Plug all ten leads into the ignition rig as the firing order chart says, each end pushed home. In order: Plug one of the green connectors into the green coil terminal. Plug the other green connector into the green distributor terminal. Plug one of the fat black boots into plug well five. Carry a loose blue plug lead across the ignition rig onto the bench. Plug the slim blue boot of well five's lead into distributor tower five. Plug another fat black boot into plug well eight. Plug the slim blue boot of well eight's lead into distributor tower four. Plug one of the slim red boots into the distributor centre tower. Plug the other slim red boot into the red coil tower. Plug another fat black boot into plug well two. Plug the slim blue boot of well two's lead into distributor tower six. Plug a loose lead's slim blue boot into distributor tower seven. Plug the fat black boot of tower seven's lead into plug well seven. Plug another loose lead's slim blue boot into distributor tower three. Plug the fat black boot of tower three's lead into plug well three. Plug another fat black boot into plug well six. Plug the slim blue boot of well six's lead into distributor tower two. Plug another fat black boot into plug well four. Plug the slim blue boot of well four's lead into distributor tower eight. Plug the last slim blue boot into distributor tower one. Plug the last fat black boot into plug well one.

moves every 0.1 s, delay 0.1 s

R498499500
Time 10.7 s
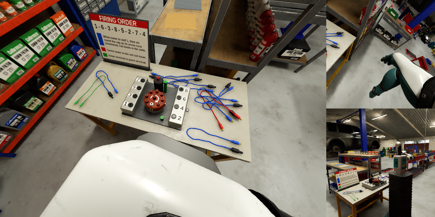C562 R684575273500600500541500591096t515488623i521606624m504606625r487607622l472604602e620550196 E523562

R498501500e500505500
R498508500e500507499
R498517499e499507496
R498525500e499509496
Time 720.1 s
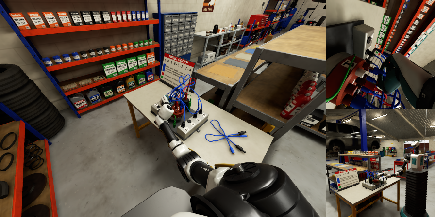C542 R517637421564535569426503567002t517534606i518559608m506545563r490543556l478542551e529624299 E470542

R500503499
hold
R500503499
hold
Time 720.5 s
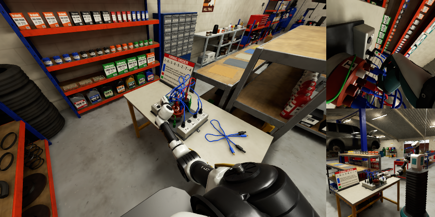C542 R518637422564535569426503567002t516534606i518559608m506545563r490543556l478542551e529624299 E470542

hold
R500500498
R500497498
R499494499500500499500
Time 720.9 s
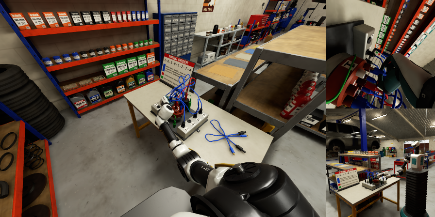C542 R518637422563535569426503567002t516534606i518559608m506545563r490543556l478542551e529624299 E470542

R499491499
hold
R500495498t504522487
hold
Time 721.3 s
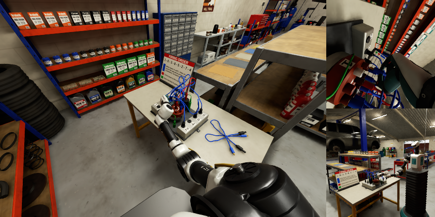C542 R517635421564535569426503567002t517534606i518559608m506545563r490543556l478542551e529624299 E470542

hold
hold
hold
hold
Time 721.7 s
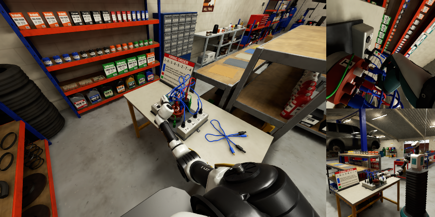C542 R518635421564535569426503567002t518534606i518559608m506545563r490543556l478542551e529624299 E470542

hold
hold
hold
hold
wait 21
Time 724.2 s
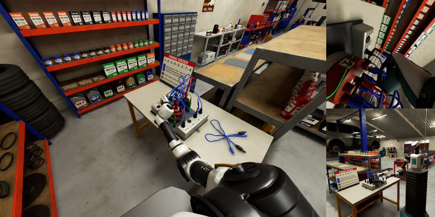C542 R518635421564535569426503567002t518534606i518559608m506545563r490543556l478542551e529624299 E470542

R500499499505500497500
R500500500509500495500
R500503499
R500502499
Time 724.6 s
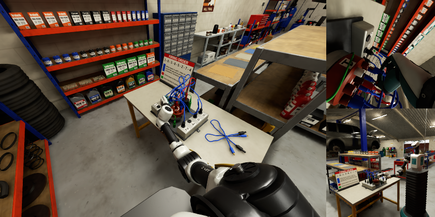C542 R518636422565526571426501567002t518534606i518559608m506545563r490543556l478542551e530625298 E470542

R500503499
R499503499
R499502498
R499502498
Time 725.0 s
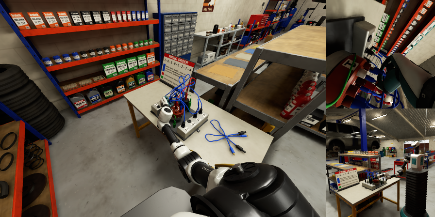C542 R518637422565526571426501567002t518534606i518558608m506545563r490543556l478542551e530625298 E470542

hold
hold
hold
R500501499496499504500
R501501500491498508500
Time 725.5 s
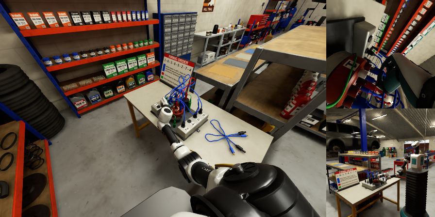C542 R518638422565527571426501567002t518534606i518558608m506545563r490543556l478542551e530625298 E470542

R500501500488497510500
R499503498488496510500
R499506497492495507500
R500508496498494505500
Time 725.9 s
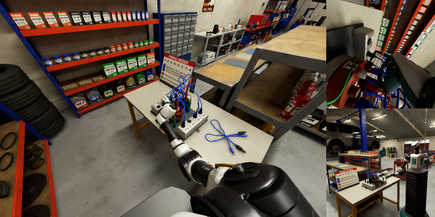C542 R518639422557545569423500563003t517534606i518559608m506545563r490543556l478542551e531624299 E470542

R501511496501492503500
R502513496501491503500
R502515497499491501500
R502516498499490500500
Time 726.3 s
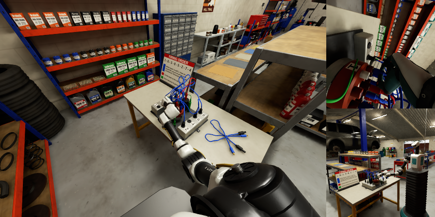C542 R517641422546546576416495554003t516534606i518559608m506545563r490543556l478542551e537625298 E470542

R502514498498489500500
R502513498498490499500t505523486i505477483
R501510498497493498500
R500505499497497497500
